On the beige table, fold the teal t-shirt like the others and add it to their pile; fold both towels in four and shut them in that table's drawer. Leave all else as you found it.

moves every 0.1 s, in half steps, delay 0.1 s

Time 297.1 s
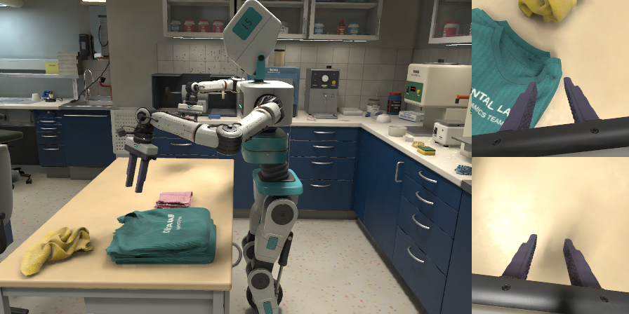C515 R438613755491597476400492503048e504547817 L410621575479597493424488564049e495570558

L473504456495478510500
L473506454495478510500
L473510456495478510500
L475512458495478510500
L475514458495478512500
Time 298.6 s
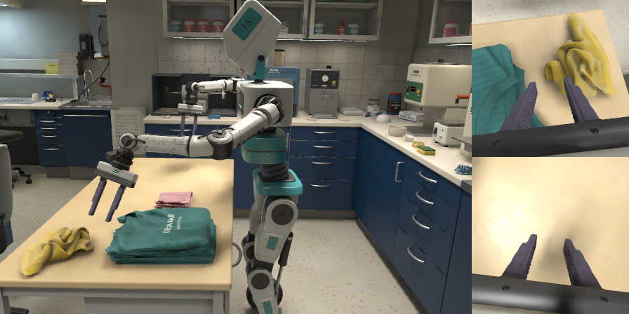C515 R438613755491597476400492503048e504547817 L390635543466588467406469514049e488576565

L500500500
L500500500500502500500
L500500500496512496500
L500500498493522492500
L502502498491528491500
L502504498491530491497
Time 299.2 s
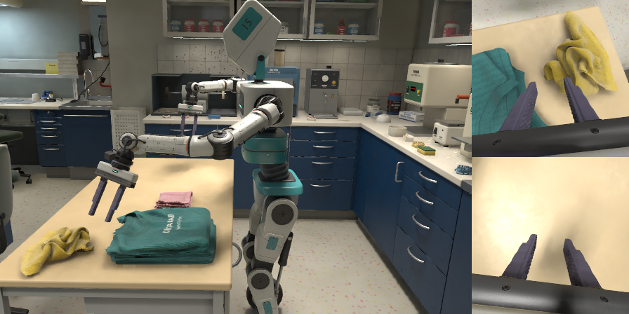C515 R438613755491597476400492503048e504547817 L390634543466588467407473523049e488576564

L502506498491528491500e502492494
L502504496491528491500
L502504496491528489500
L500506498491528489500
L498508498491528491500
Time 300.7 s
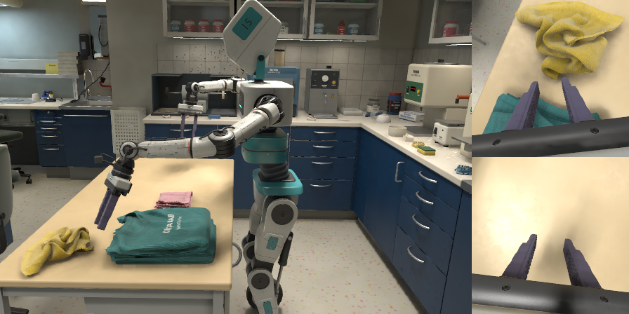C515 R438613755491597476400492503048e504547817 L391641540464589472454509588041e490575563

L496514496500522500497
L494518496502520502500
L490522495502518502496
L488524495502520502500
L486526495502520502500
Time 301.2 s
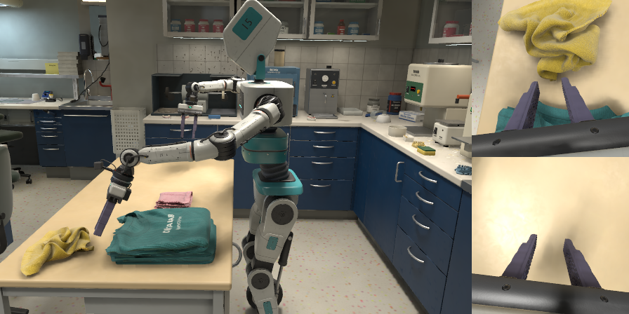C515 R438613755491597476400492503048e504547817 L389647539459589480476511596037e490577564

L486526495502520502500
L486524497502518502500
L492516498500510502500
hold
hold
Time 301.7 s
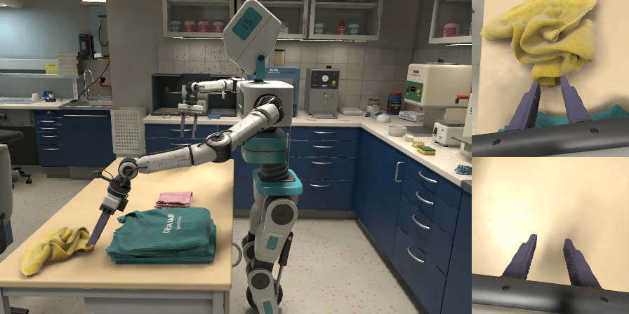C515 R438613755491597476400492503048e504547817 L386652538455589487490509599037e487579567

hold
L492508498500502498497
L486518495500502498495
L482520495
L486520495
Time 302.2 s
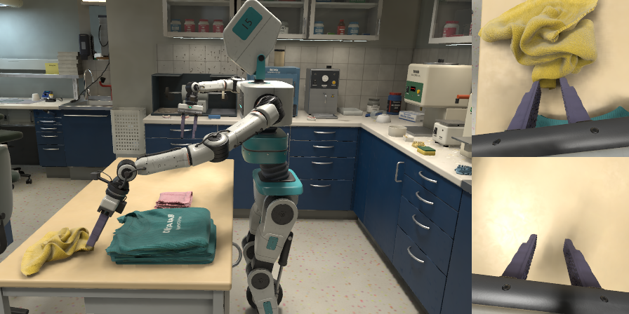C515 R438613755491597476400492503048e504547817 L384654537456589488491509599032e484579570

L492512498
hold
hold
hold
hold
hold
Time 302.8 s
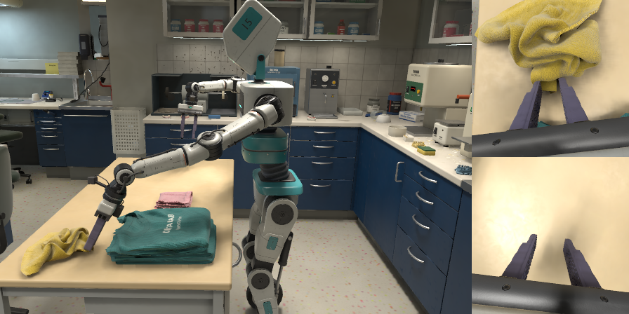C515 R438613755491597476400492503048e504547817 L382657537456589487491509599032e479579575

hold
L500502500
L500504500
L498504500
L500504500
L500502500
L500504498500500500496
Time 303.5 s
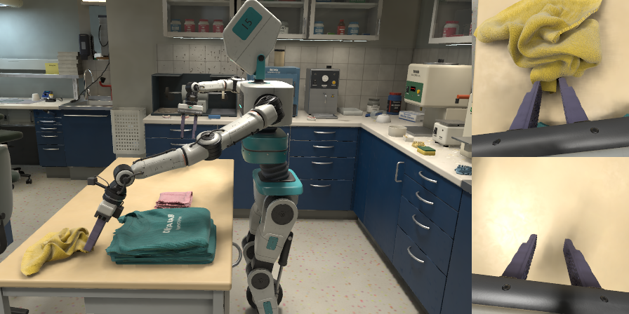C515 R438613755491597476400492503048e504547817 L382658537456589488491509599032e478580576

hold
L500502500
L502504500
hold
L500504500
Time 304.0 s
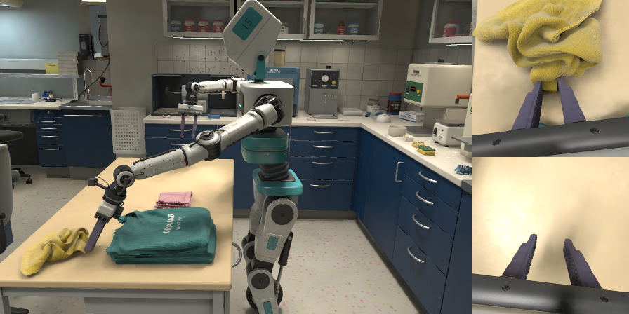C515 R438613755491597476400492503048e504547817 L382658537456589488491509599028e478580577

L500504500500500500497
hold
L500504500500500500497
hold
L500504500500500498497
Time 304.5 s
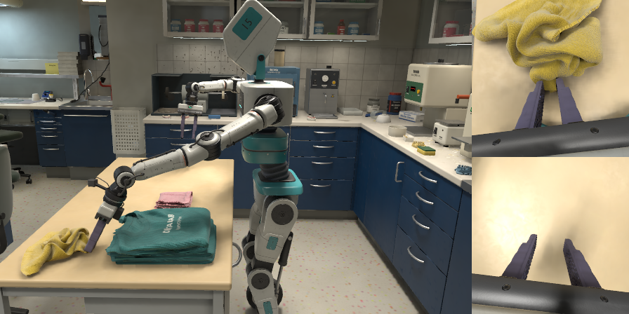C515 R438613755491597476400492503048e504547817 L382659537455589488491509599023e478580577

L500506500
L500506500498500500496
hold
L500506498500500500497
hold
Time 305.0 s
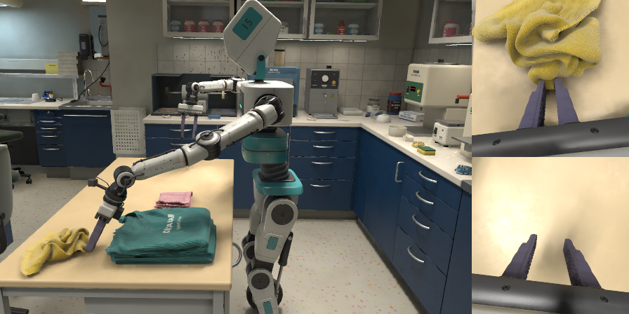C515 R438613755491597476400492503048e504547817 L382659537456589487491509599017e477580577

L500506498500500500493
L500506498500500500493
hold
hold
hold
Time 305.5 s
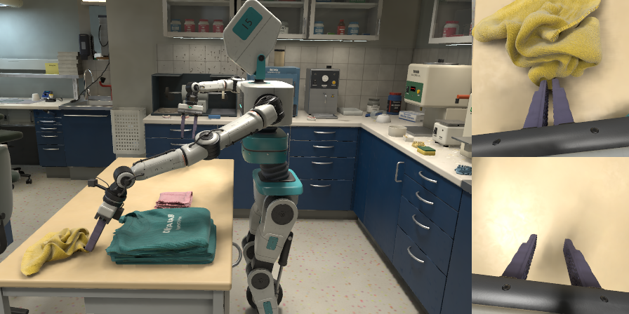C515 R438613756491597476400492503048e504547817 L382659537455589488491509599009e477580578

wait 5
L502508498
hold
L502506498
R498500498
hold
hold
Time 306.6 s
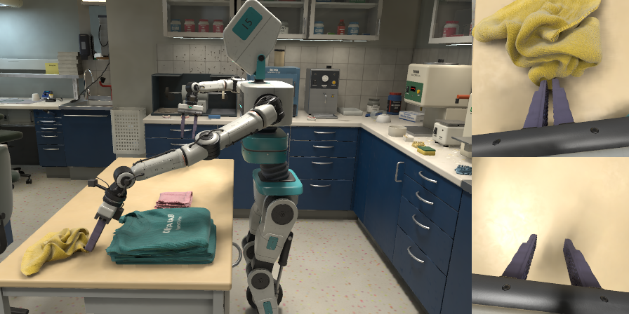C515 R438613755491597476400492503048e504547817 L382659537455589488491509599009e477580578

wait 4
L502508498
hold
hold
L502506498
hold
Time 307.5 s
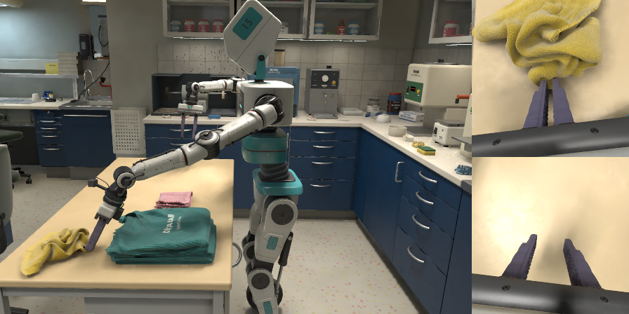C515 R438613755491597476400492503048e504547817 L382659537455589488491509599009e476580578

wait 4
L502508500
hold
L502506500
hold
hold
L502508498
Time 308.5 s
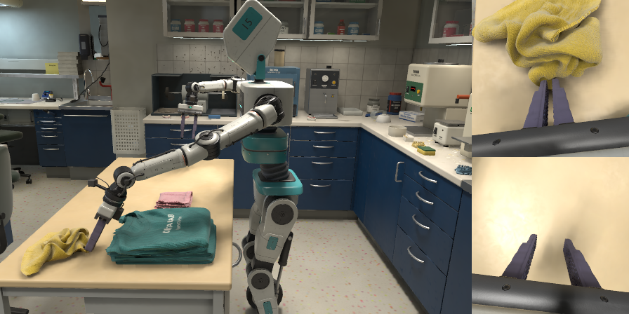C515 R438613755491597476400492503048e504547817 L382659537455589488491509599009e477580578

hold
hold
L502506500
hold
hold
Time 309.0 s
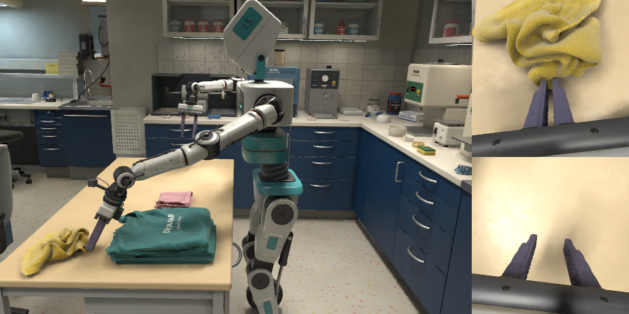C515 R438613755491597476400492503048e504547817 L382659537455589488491509599009e477580578

hold
hold
L502508498
hold
hold
hold
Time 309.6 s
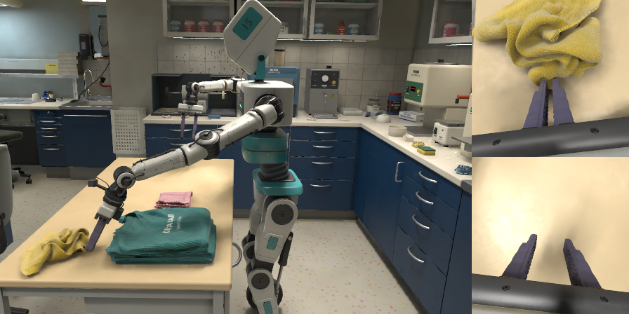C515 R438613755491597476400492503048e504547817 L382659537455589488491509599009e476580579

L502506500
hold
hold
hold
hold
L502508498
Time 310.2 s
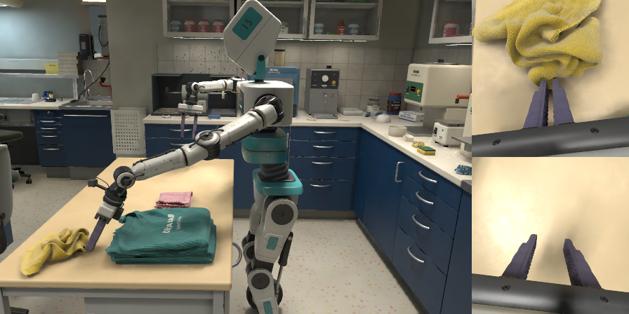C515 R438613755491597476400492503048e504547817 L382659537455589488491509599009e477580578

hold
hold
hold
L500490498
L502476500498498500500
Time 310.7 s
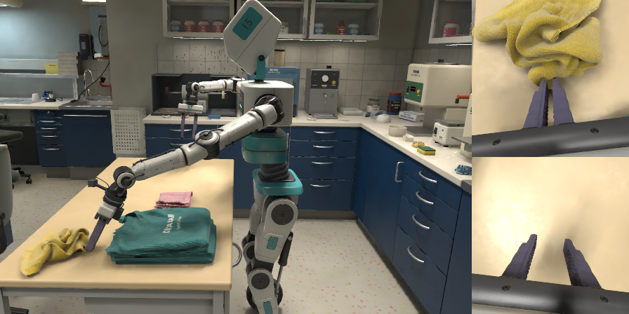C515 R438613755491597476400492503048e504547817 L382659537455589488491509599008e476580579

L502468502
L502462502
L500454504
L500454504500498502500
L500452506502500502500
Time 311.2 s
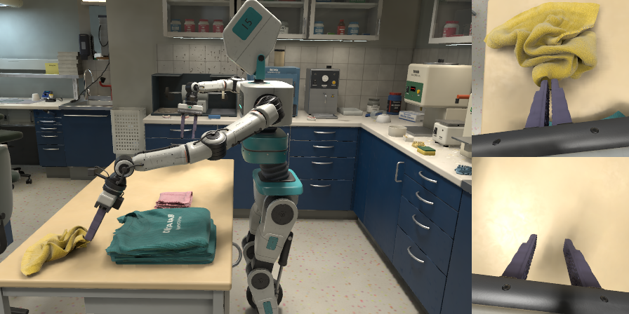C515 R438613755491597476400492503048e504547817 L382649537455588486490510599006e483578570

L502450508504504502500
L499446512
L497442516502504502500
L495440522502506502500
L497438524504504502500
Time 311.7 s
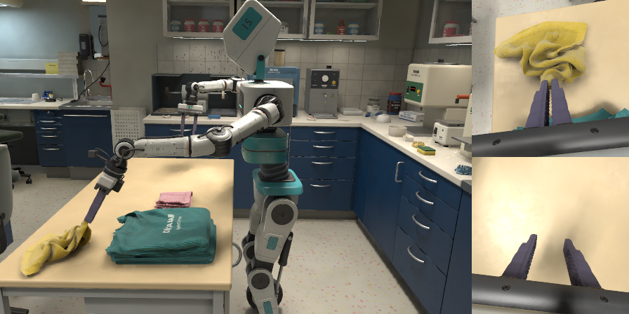C515 R438613755491597476400492503048e504547817 L382634540453588489492508599006e487574565

L494434528504504502500
L494432530502504502500e500472492
L494430534502504502500
L494432532502504500500
L497458520
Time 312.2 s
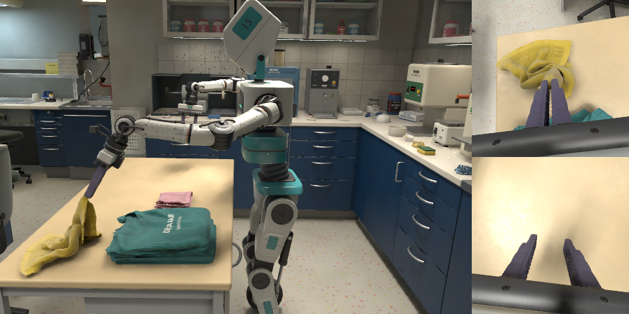C515 R438613755491597476400492503048e504547817 L381615549451587493496506600006e488567562

L498486508502502500500
hold
hold
hold
hold
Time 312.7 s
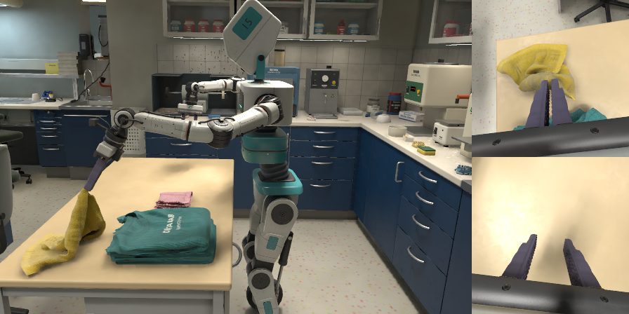C515 R438613755491597476400492503048e504547817 L380611550451587494497505600006e487565563

hold
hold
hold
hold
L500498504
L495480524500502500500
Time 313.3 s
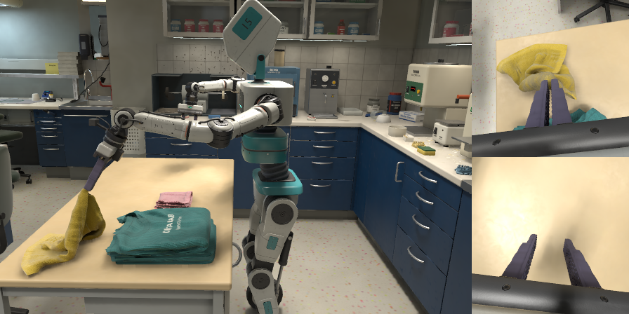C515 R438613755491597476400492503048e504547817 L380612550451587494497505600006e487565563

L487460545502504502500
L485450555502506502500
L485450555502506500500
L485452555502506500500
L487454555502506502500
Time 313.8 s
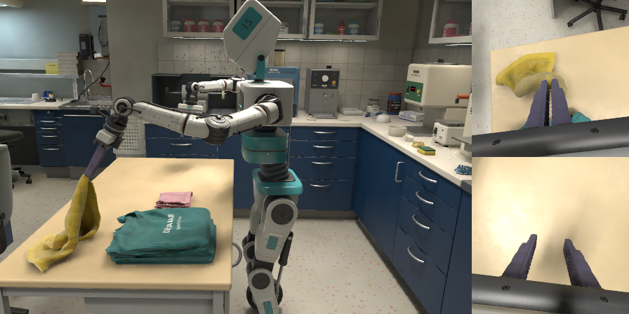C515 R438613755491597476400492503048e504547817 L377602561450587497501504600006e484562565

L488454557502506502500
L490452558502506502500
L490454558502506502500e481476515
L493454556502506500500
L494454558502506500500
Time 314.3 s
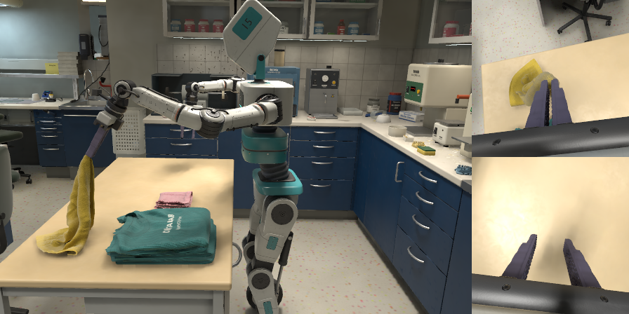C515 R438613755491597476400492503048e504547817 L374589577448586501506502600006e479558569

L496456558502506502500
L498456558502506502500
L501456556502506500500
L502456558502506500500
L504456558502504502500
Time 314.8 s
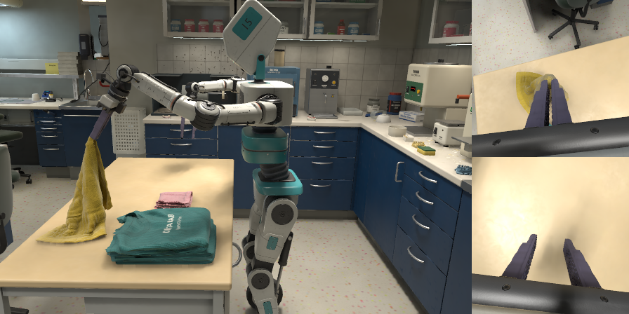C515 R438613755491597476400492503048e504547817 L373576593448585506512501599006e474552575

L508458559502504502500
L508458561502506502500
L510458563
L510456565500504500500e488472525
L510456565500504500500e488468527
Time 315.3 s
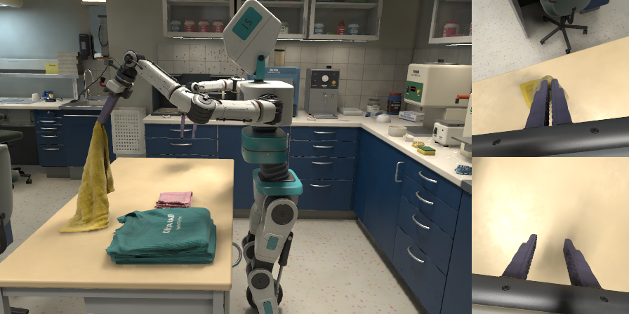C515 R438613755491597476400492503048e504547817 L375565610447584509516500599006e470547580

L510456565500504502500
L510458565500504502500
L510458567500504500500
L510458567502504500500
L512458565502504502500
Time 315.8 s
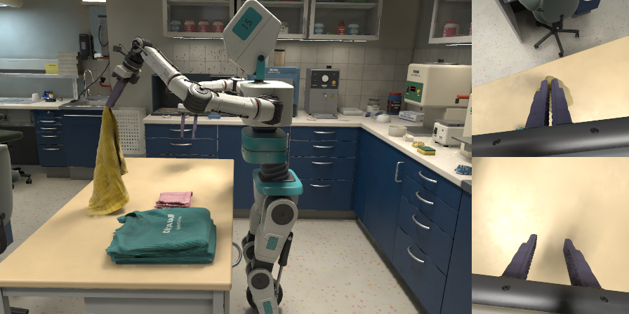C515 R438613755491597476400492503048e504547817 L378553628447584510520500598006e467539590

L512460563500504502500
L510462563500504502500
L508464561500504502500
L508464559500504502500
L509466555500504500500
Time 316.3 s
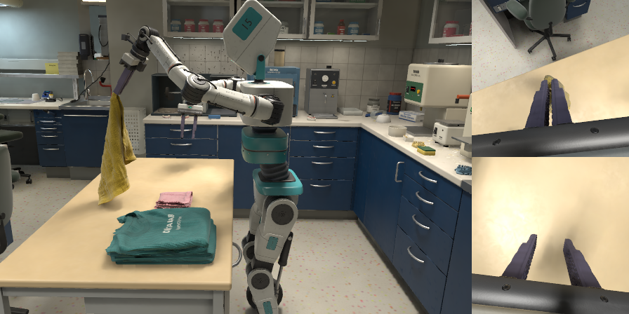C515 R438613755491597476400492503048e504547817 L381542645446583513523500597006e464532601

L509468553502504500500
L511470551502504502500
L511474547500504500500
L513474543498504500500
L517474543500504500500
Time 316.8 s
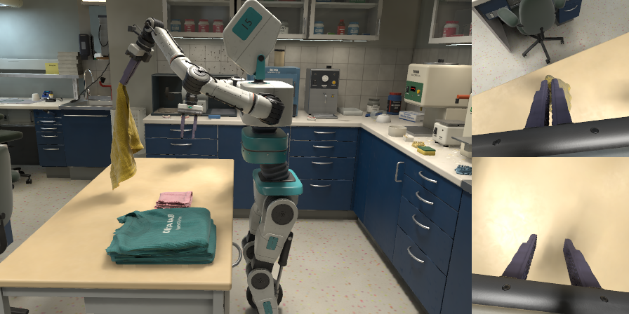C515 R438613755491597476400492503048e504547817 L384533660446583515527500596006e464525612

L521474541500504498500e510472529
L524476540500504498500
L524476538500504500500
L526478536500504498500
L526478534500504498500
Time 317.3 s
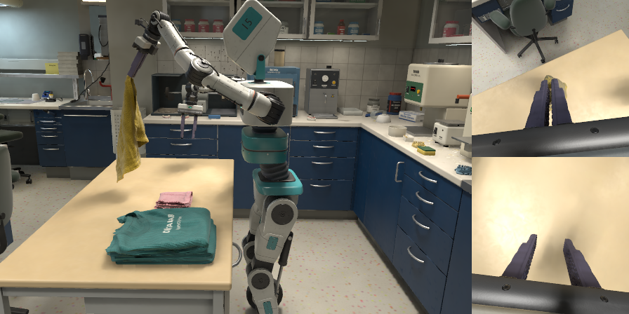C515 R438613755491597476400492503048e504547817 L390527671448584516530500595006e466519621

L528480532500504500500
L528482532498504500500
L526484528498504498500
L517490517
hold
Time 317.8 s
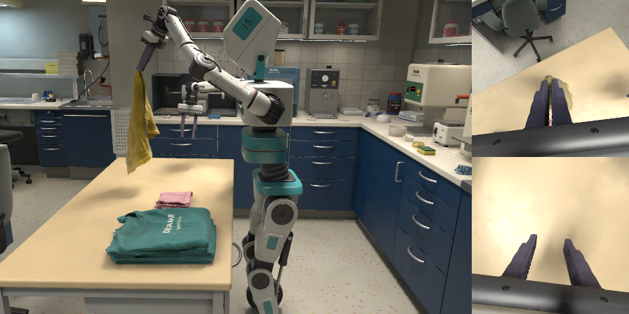C515 R438613755491597476400492503048e504547817 L397521680450585518534500594006e469515627

hold
hold
hold
hold
hold
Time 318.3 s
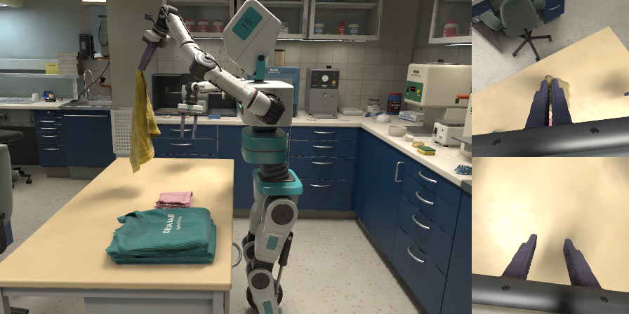C515 R438613755491597476400492503048e504547817 L398521680450585518534500594006e469514627

hold
E500496
E500478
E500452
E500433
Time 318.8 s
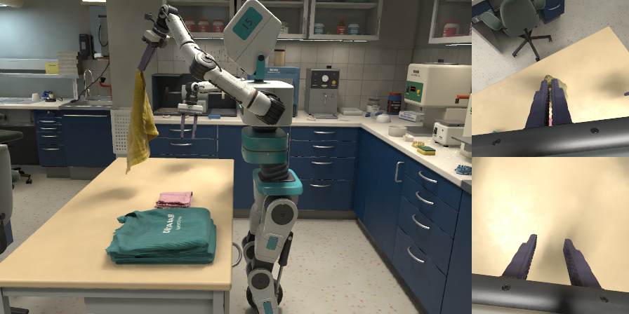C515 R438613755491597476400492503048e504547817 L398521680450585518534500594006e469514627

E500434
E500456
hold
hold
hold
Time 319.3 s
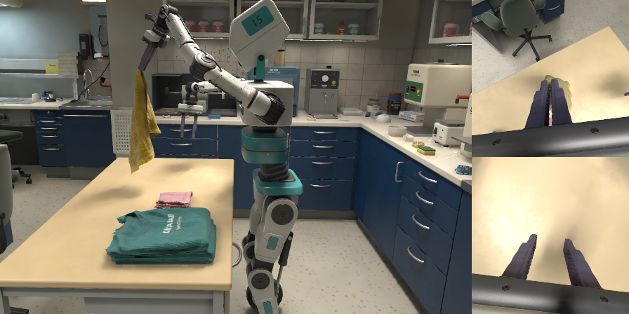C515 R438613755491597476400492503048e504547817 L398521680450585518534500594006e469514627

hold
hold
hold
hold
hold
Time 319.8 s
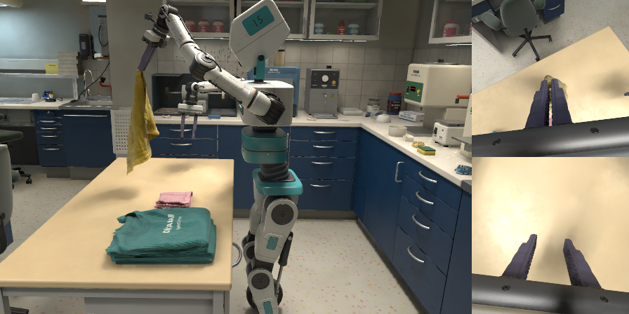C515 R438613755491597476400492503048e504547817 L398521680450585518534500594006e469514627

hold
hold
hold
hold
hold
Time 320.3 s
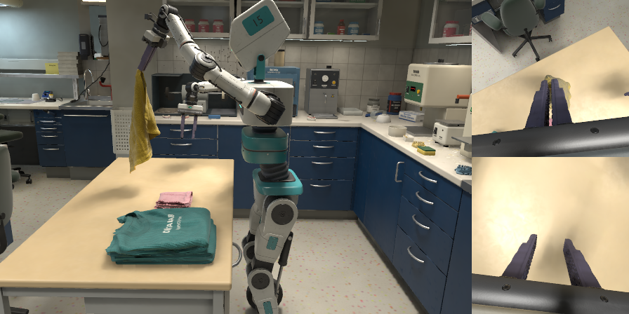C515 R438613755491597476400492503048e504547817 L398521680450585518534500594006e469514627

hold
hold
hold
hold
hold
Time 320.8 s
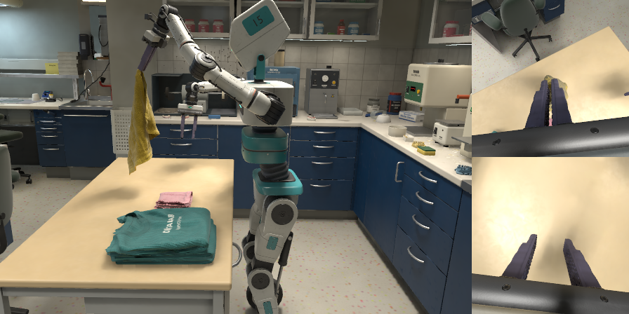C515 R438613755491597476400492503048e504547817 L398521680450585518534500594006e469514627

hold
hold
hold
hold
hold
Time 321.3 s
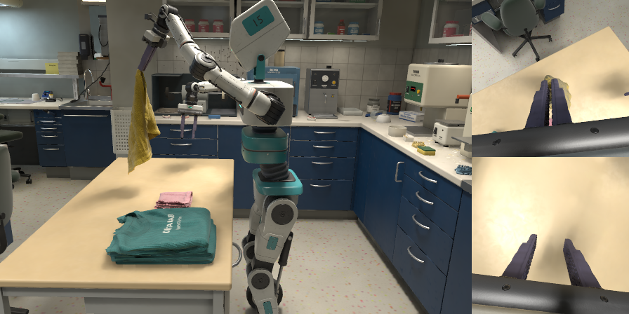C515 R438613755491597476400492503048e504547817 L398521680450585518534500594006e469514627

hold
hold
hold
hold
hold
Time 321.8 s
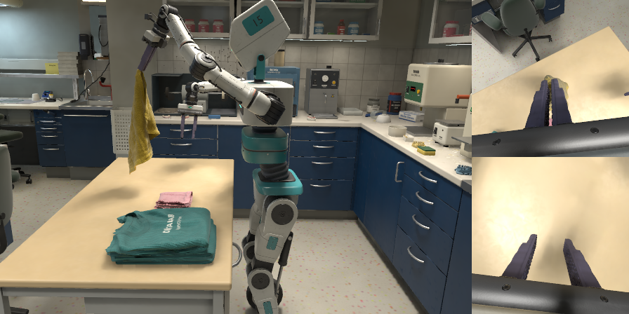C515 R438613755491597476400492503048e504547817 L398521680450585518534500594006e469514627

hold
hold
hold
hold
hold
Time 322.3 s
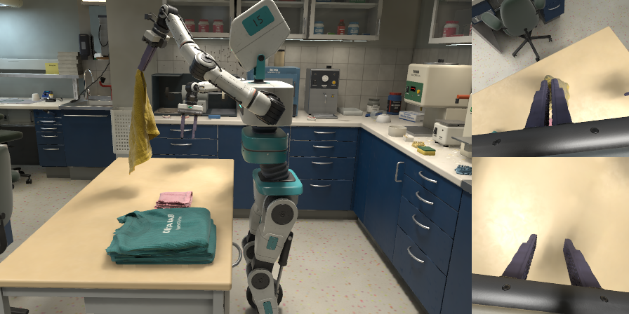C515 R438613755491597476400492503048e504547817 L398521680450585518534500594006e469514627

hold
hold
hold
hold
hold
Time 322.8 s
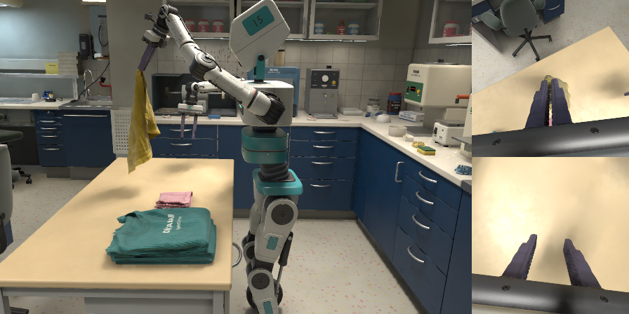C515 R438613755491597476400492503048e504547817 L398521680450585518534500594006e469514627

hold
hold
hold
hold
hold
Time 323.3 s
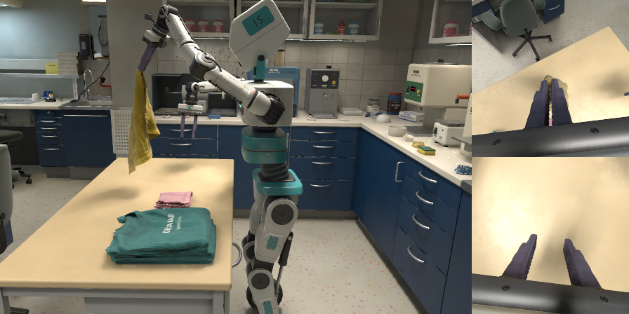C515 R438613755491597476400492503048e504547817 L398521680450585518534500594006e469514627

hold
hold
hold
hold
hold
